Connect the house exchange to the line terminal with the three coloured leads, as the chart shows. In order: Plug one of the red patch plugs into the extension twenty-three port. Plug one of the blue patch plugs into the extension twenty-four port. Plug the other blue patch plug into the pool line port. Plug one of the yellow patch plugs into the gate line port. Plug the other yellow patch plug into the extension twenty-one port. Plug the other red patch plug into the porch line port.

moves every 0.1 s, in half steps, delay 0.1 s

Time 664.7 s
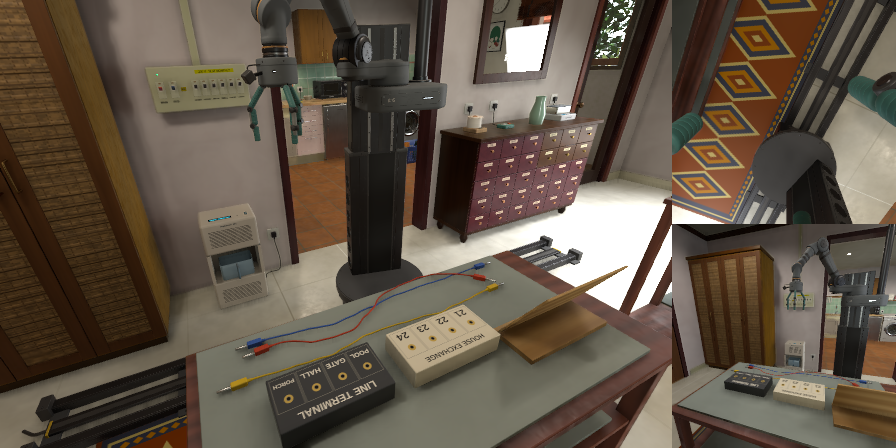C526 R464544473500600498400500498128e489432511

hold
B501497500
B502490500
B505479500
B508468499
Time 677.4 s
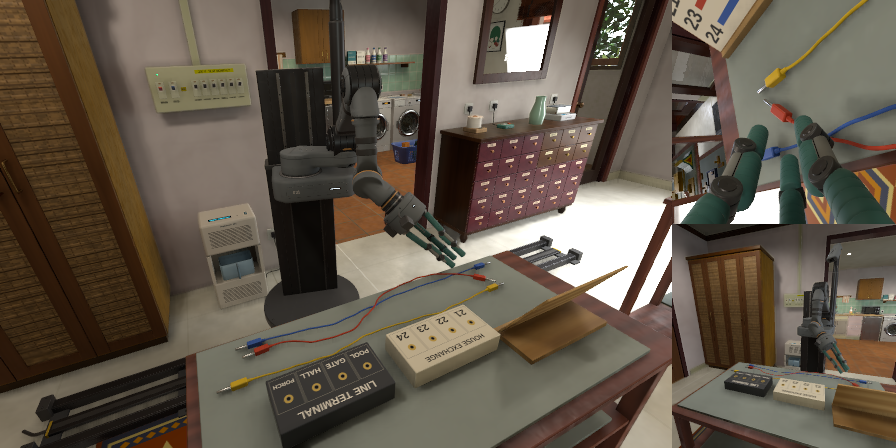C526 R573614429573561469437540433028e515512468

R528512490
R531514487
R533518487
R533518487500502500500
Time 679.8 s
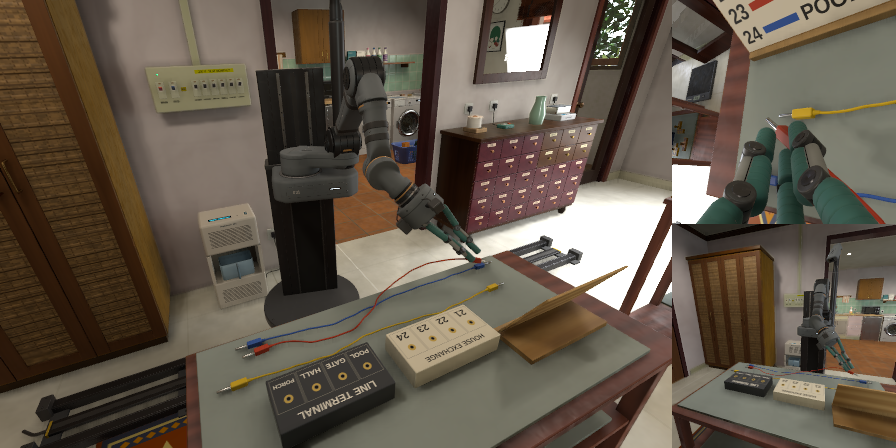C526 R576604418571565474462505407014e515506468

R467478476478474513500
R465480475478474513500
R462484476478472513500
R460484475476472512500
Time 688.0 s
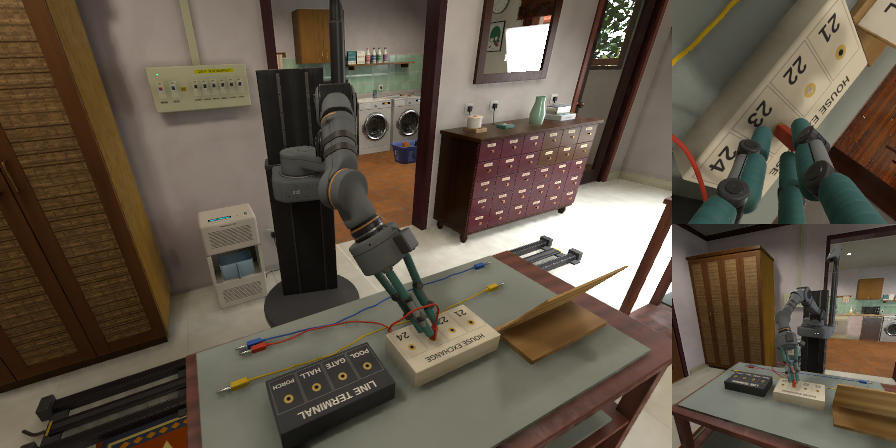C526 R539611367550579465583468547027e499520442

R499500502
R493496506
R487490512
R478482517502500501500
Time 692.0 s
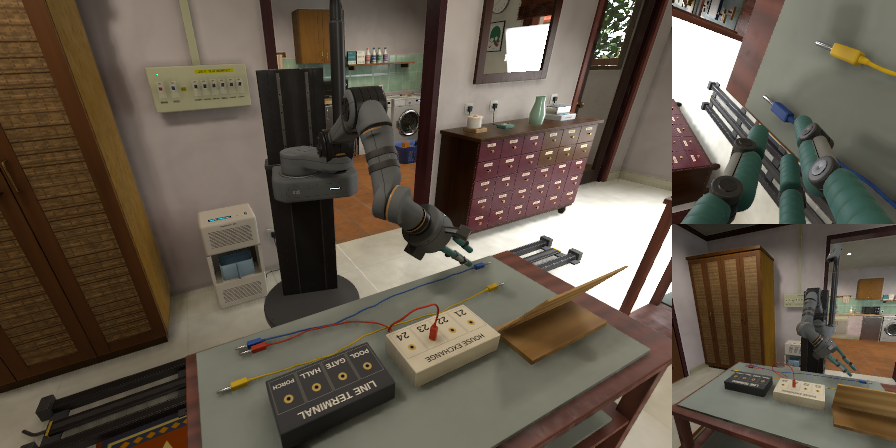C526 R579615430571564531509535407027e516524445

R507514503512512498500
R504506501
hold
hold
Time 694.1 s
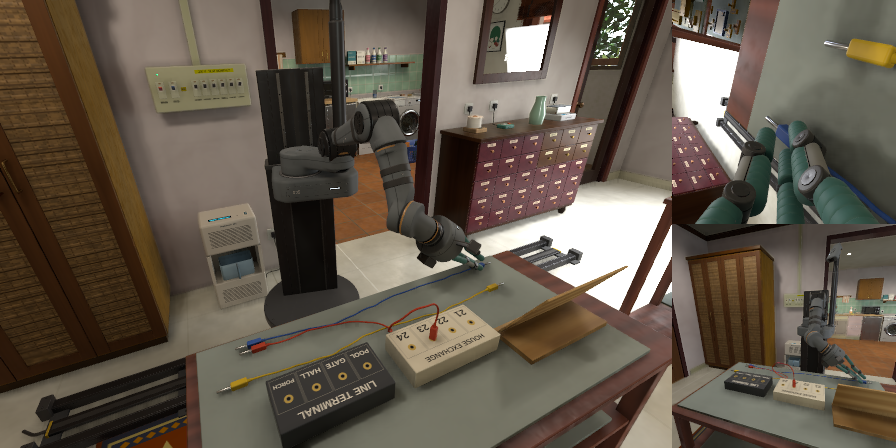C526 R590622435573561531505540408015e522530446

R491458494493494501500
R485446490488488504500e491460522
R475442481480484507500
R468446478475480507500
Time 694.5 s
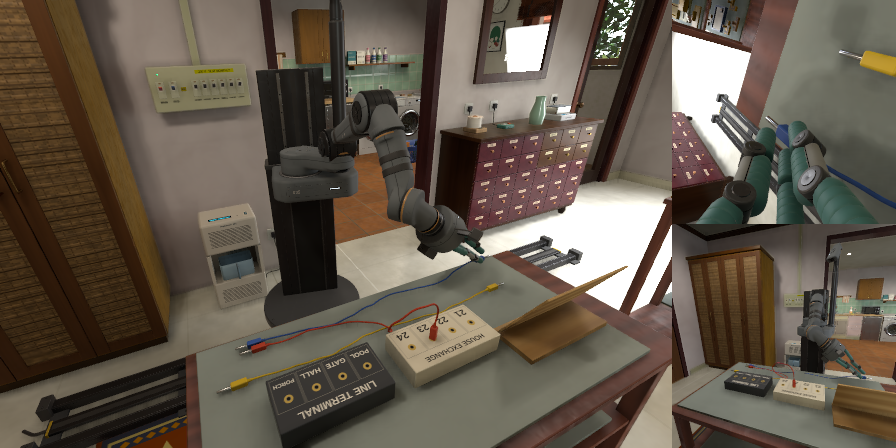C526 R587611433569566530511531406014e521521450

R460454471473478509500
R455460467473476509500
R451468465473476509500
R450472465473476509500
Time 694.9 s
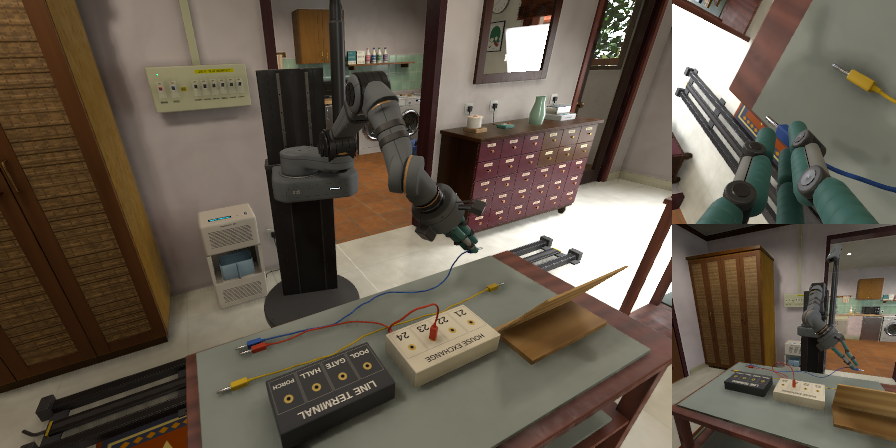C526 R577602426560576526525512404014e516513453

R448478464473476509500
R446482463473476509500
R445486461473478509500
R445486461473478509500
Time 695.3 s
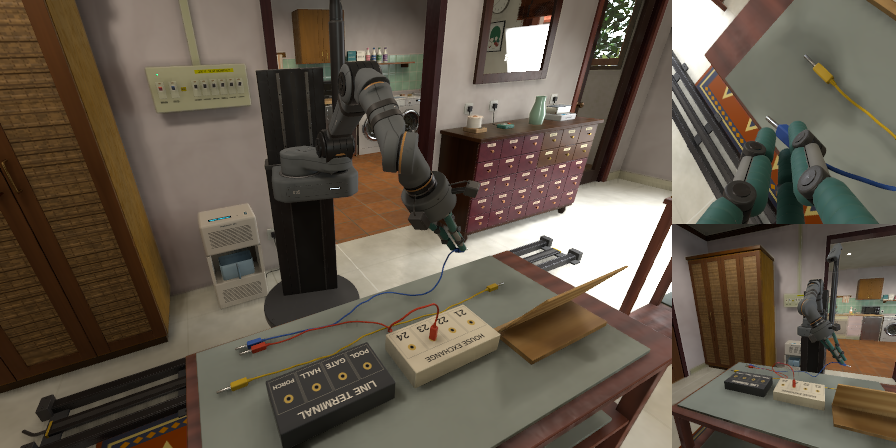C526 R565598418551584519542495409014e512508454

R445488461473478509500
R445492461473476509500
R445494461473476509500
R445494461473478509500
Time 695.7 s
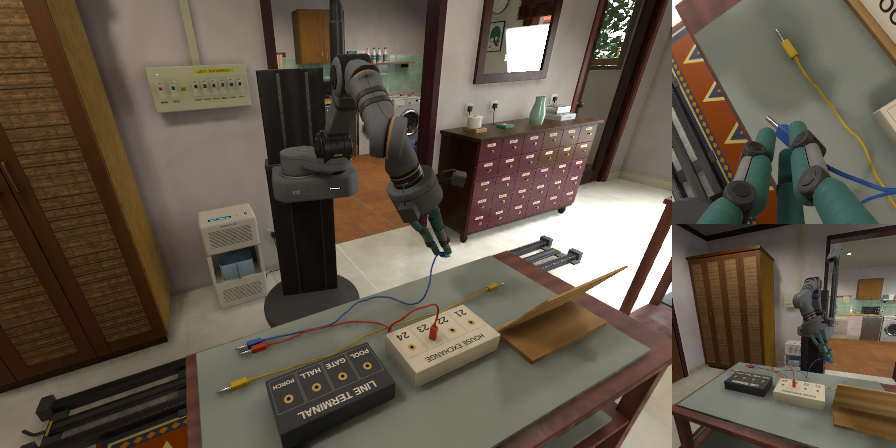C526 R553596409543590509558481420014e508505455

R442494462470478510500
R443496460470478510500
R443498460473478509500
R444498458473478509500
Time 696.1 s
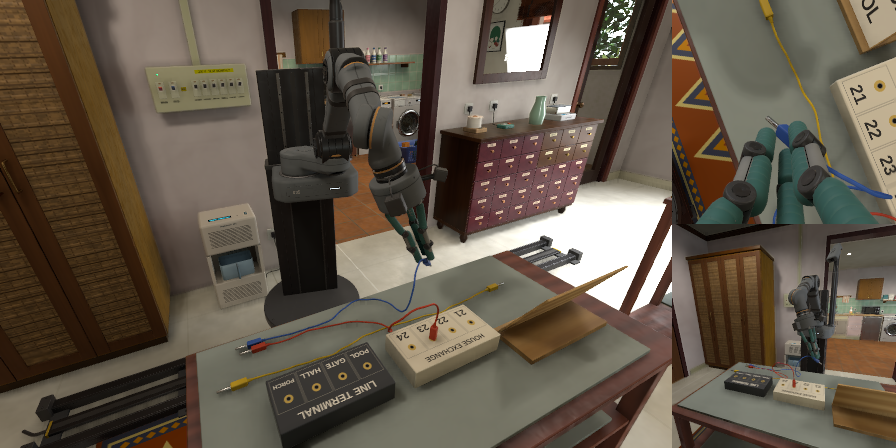C526 R541595401537593496571469437014e503502456

R444496456473478509500
R446494457473478509500
R447496455472478510500
R448498453470478510500
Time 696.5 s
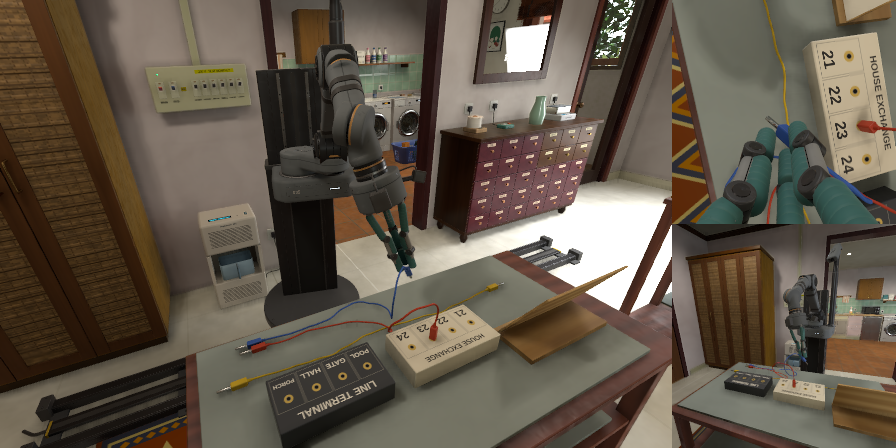C526 R529594391532593483582463457014e499500457

R450498452471478508500
R451496450473478509500
R455498445473478509500
R467498442471478508500
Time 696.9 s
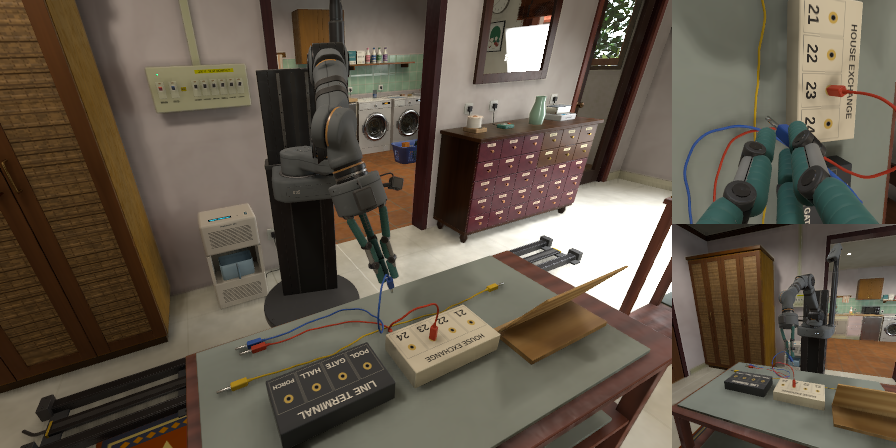C526 R520594382531591471589462477014e494500456

R493500441471478508500e501518487
R520502445470478510500
R543510453470478510500
R552516461471478508500
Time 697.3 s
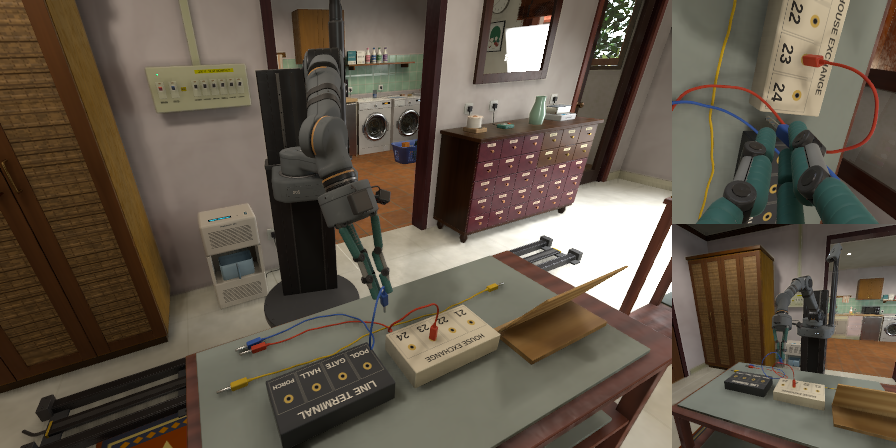C526 R521595369532584456594466503014e496504453

R547526469476482506500
R538534476483486504500
R523530486490492503500
R511522494
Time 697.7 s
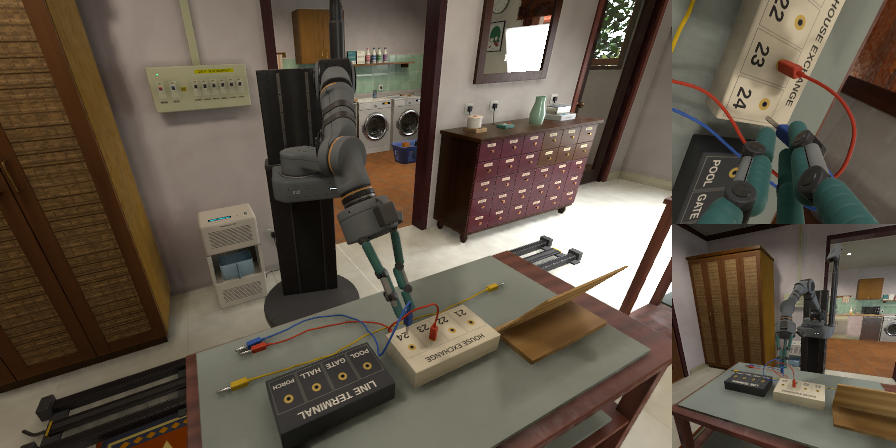C526 R528601364534580450594471517014e500510450

R504510500
hold
hold
R502504501
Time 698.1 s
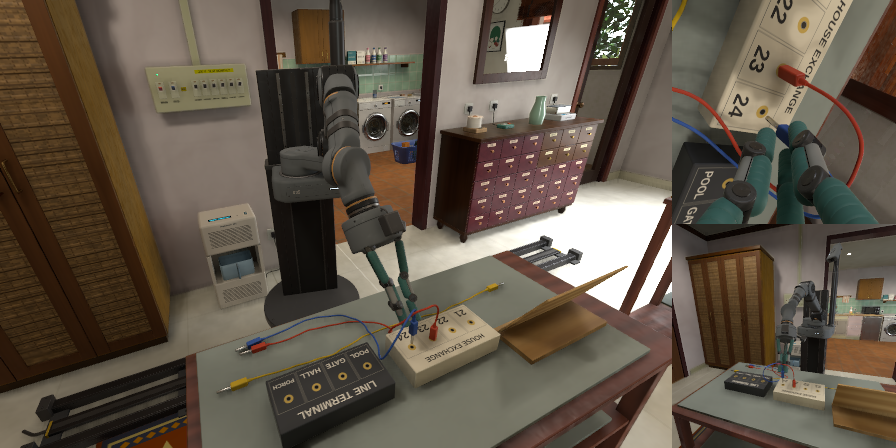C526 R529603363534579449594471517014e500511450

R503510499
R503514499
R500514500
R500514500
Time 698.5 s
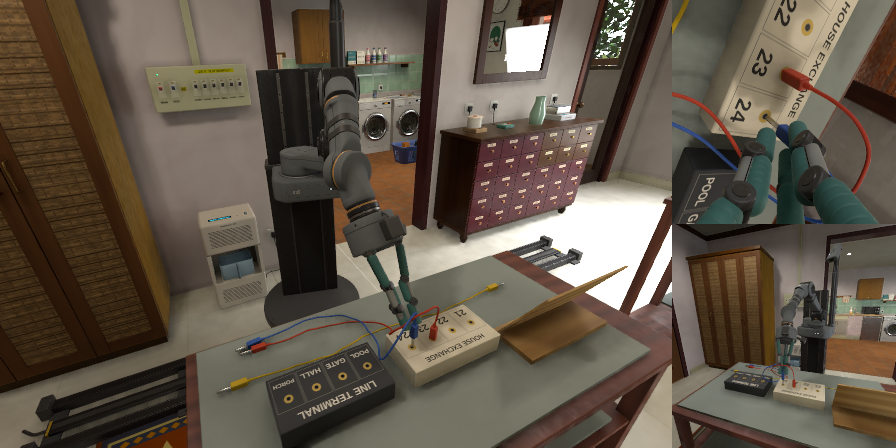C526 R529606363534579449594471517014e501513449

R500516500
hold
R500504500
hold
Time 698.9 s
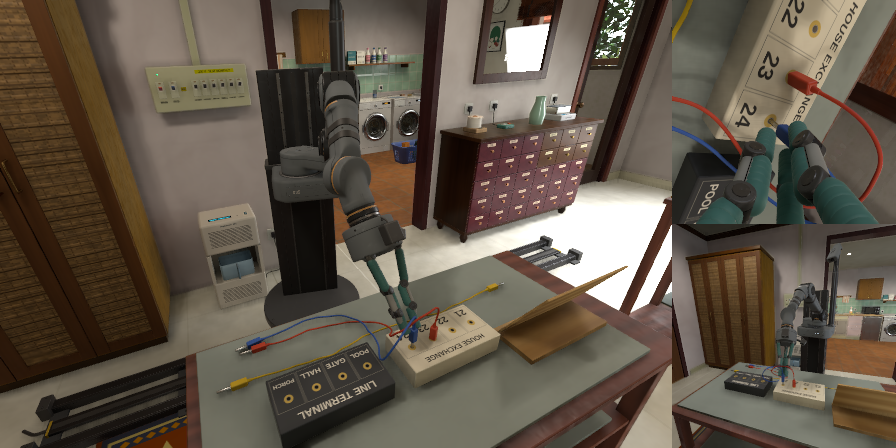C526 R529607363534579449594471517014e501514449

hold
R500510500
R500518500
R500528500
R500534500
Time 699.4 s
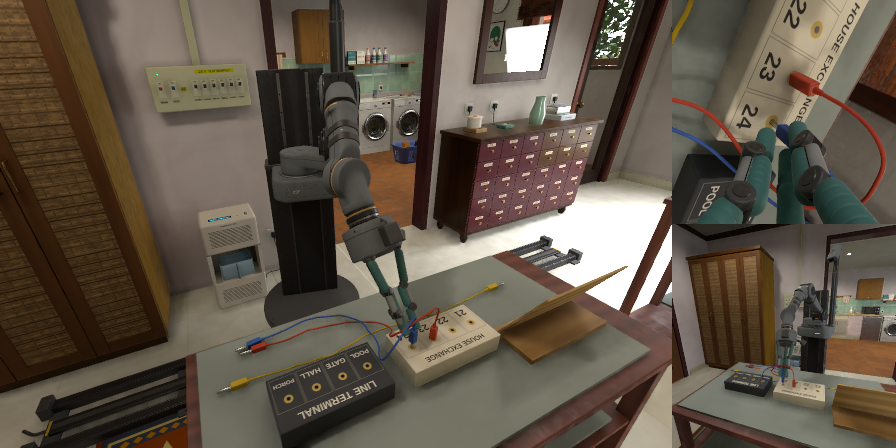C526 R529609363534578448594470517014e501516448

R500532500
R500538500
R500542500
R500532500
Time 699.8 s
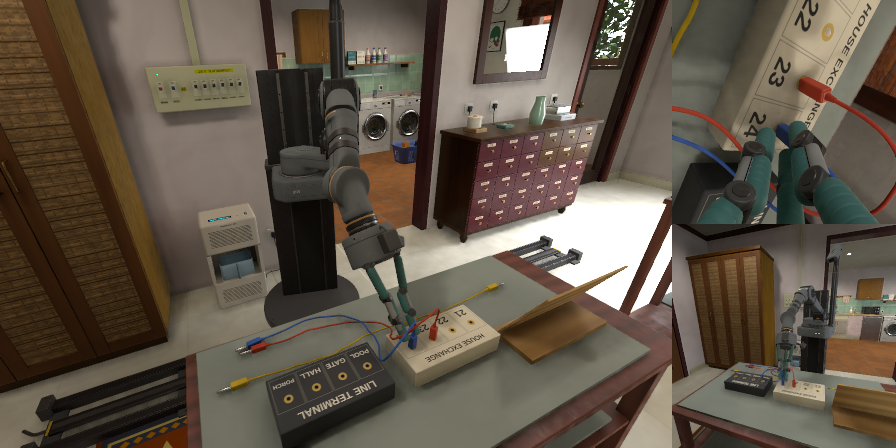C526 R529611363535577447594470518014e501519449

R500534500
hold
hold
R500524500
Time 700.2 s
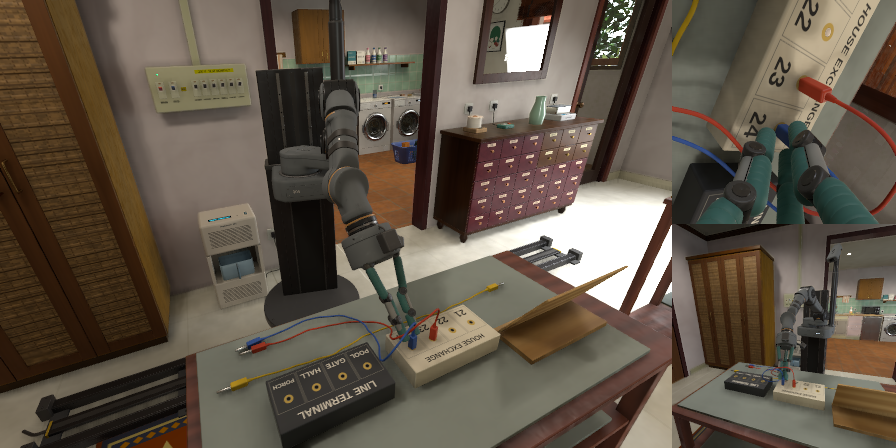C526 R529611363535577447594470518014e501519449

R500514500
R500504500
R500498500
R500496500
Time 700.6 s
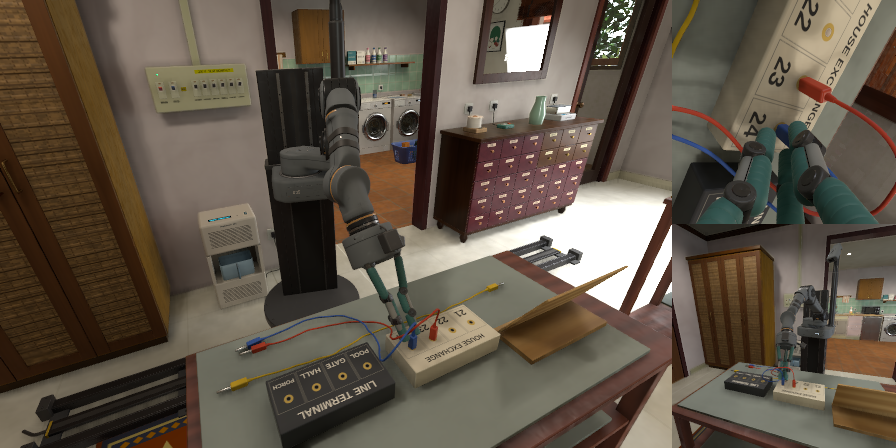C526 R529611363534579448594471517014e501517448

hold
hold
R500500500
hold
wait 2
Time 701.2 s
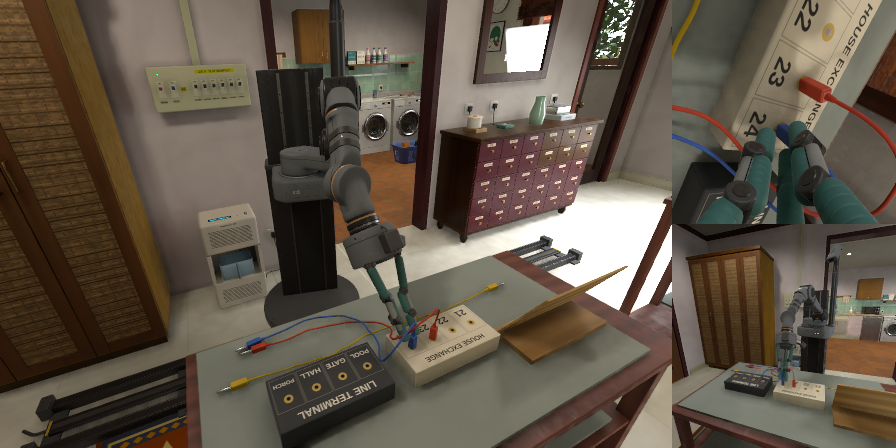C526 R529611363534579449594471517014e501517448

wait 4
R500500500500500500513
hold
hold
hold
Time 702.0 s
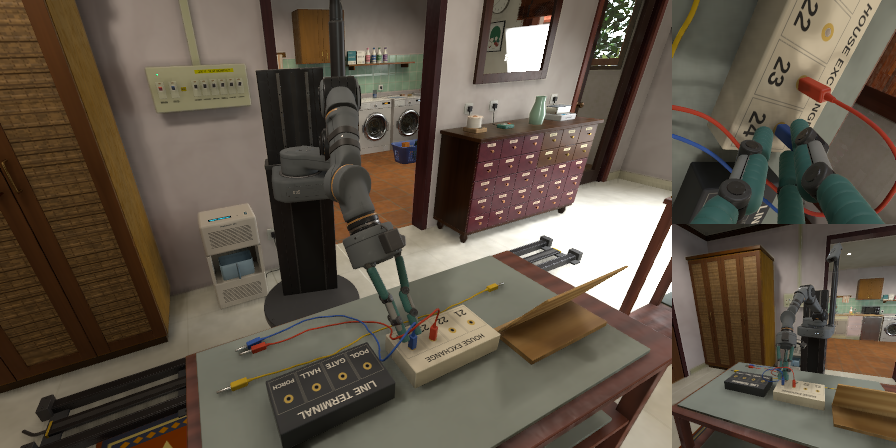C526 R529611363534579449594471517026e501517448

R499502502
R495496507
R490488513
R482482523
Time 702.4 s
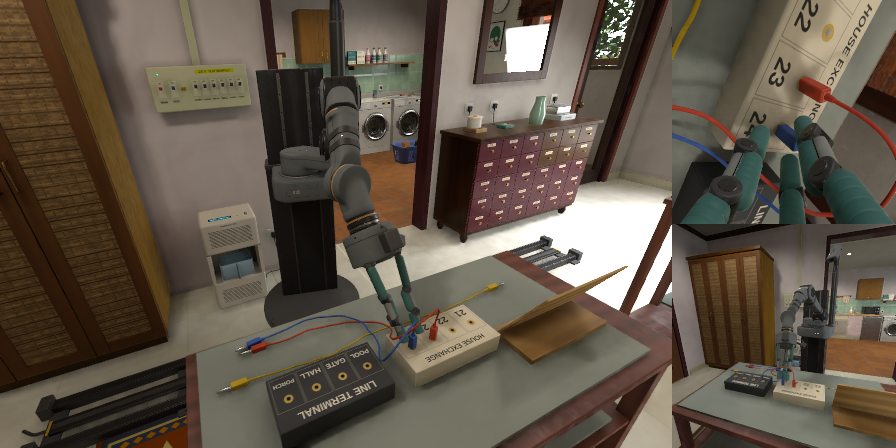C526 R529610364534579449594471517027e501516449

R477480530500496504500
R472478532504492512500
R470478533505486519500
R466480532507482526500
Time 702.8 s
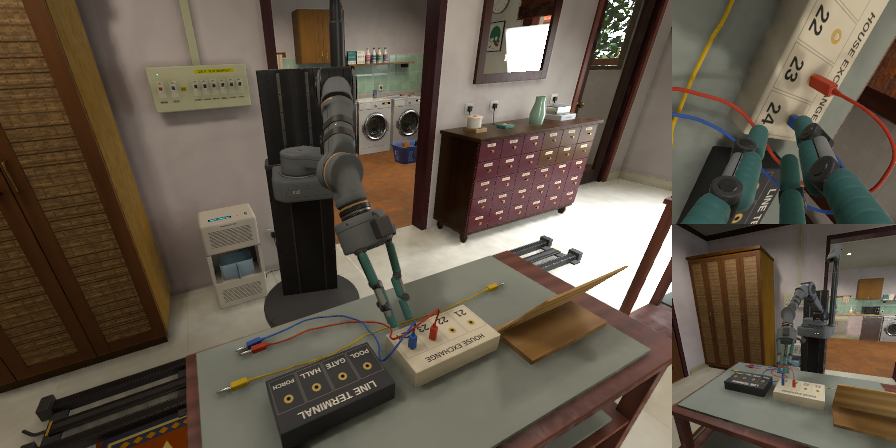C526 R523605370531581451595476521027e499509454

R464480531507478531500
R463482528509478532500
R462484526509478532500
R458486524508478533500
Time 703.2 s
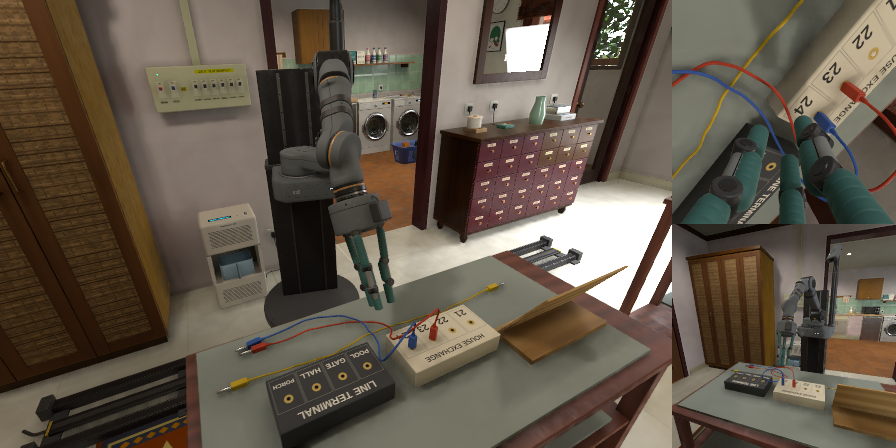C526 R515601377518590460593498537027e498502456

R456488523508478533500
R454490518508478533500
R451492515506478533500
R452494513506478533500
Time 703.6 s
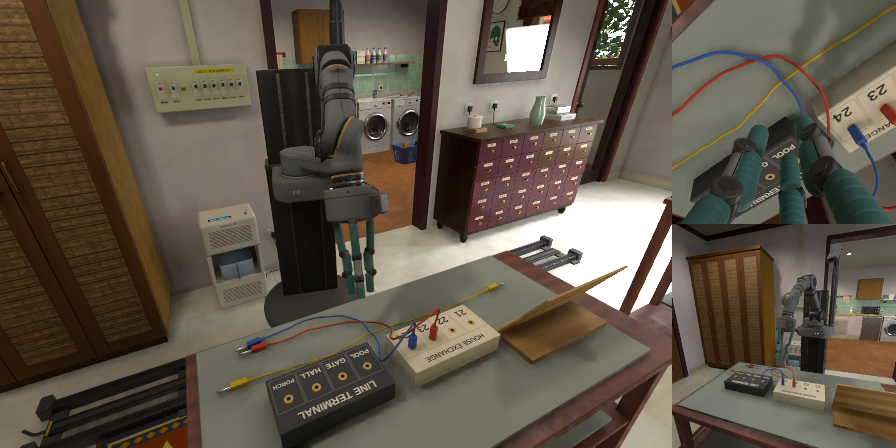C526 R505599382502594466584517552027e498500458

R454498512508478533500
R453502509508480533500
R451504504506480533500
R452504502506478533500
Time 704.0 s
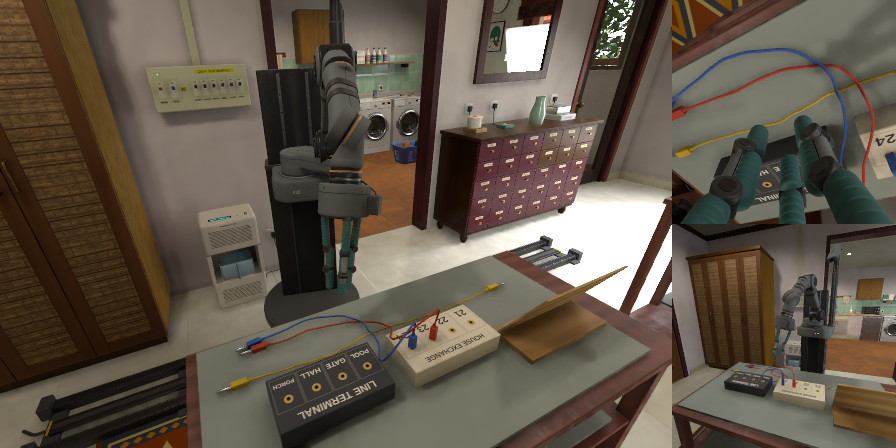C526 R496599384487595470571530564027e500501457

R454508501506478533500
R454512501508478533500
R454512501508478533500
R455514499506478533500
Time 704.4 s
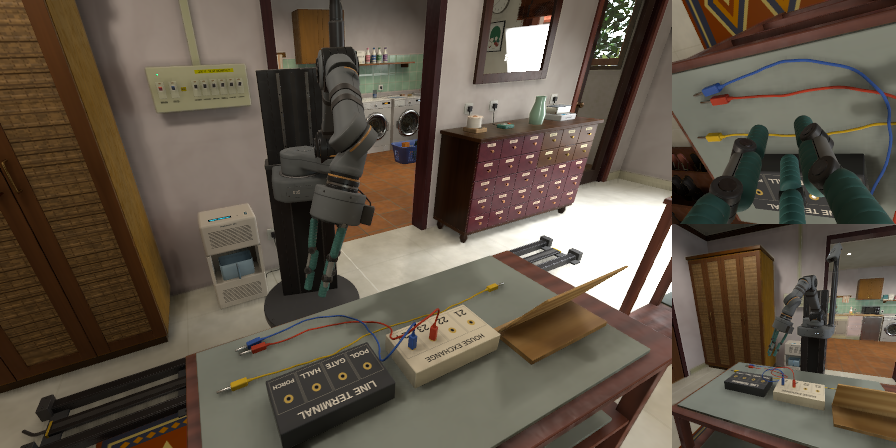C526 R486600384470591472550541576027e501503455

R456518497506480533500
R458520496506480533500
R459522494506478533500
R461526495505478530500
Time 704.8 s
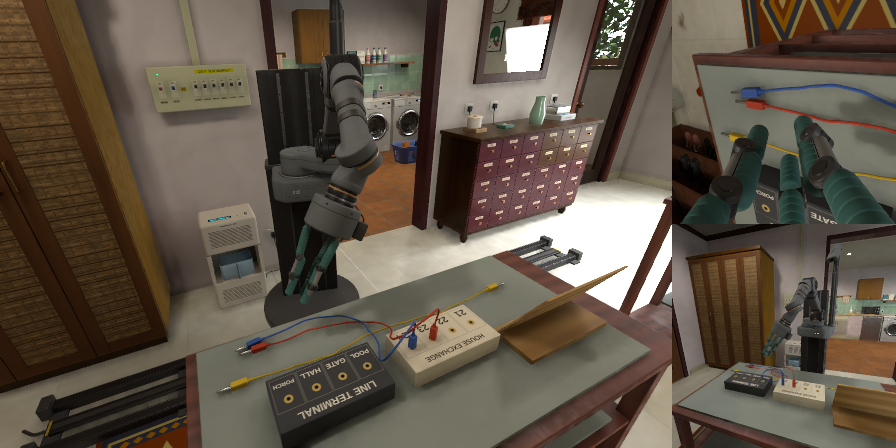C526 R476604383454583470527546585027e504508452

R464530492507478531500
R467534491506478533500
R468534489506480533500
R474534490505480530500
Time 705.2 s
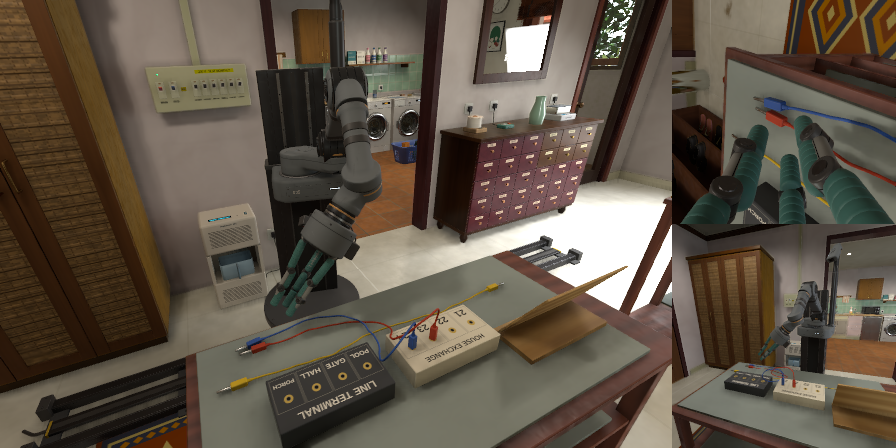C526 R468612381439571465498543590027e506516448

R480532490504480527500
R490524494504484521500e513540494
R495512496503490514500
R498504499
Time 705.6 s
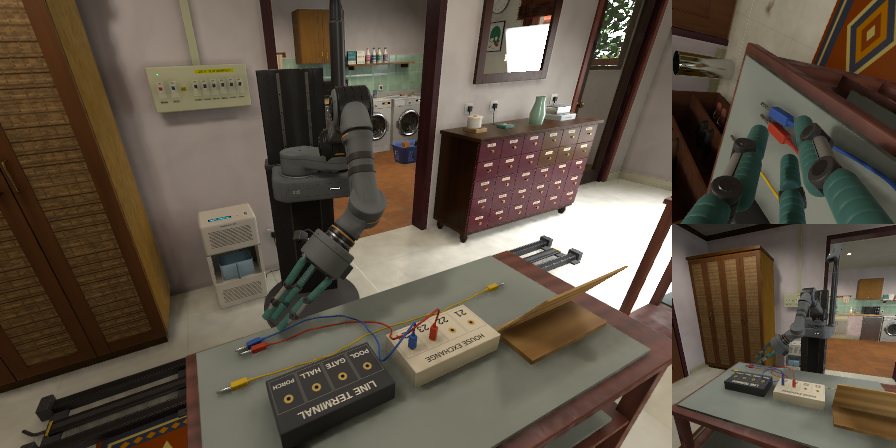C526 R465617380434563460482539590027e508524445

R498502499499500502500
hold
hold
R490498498
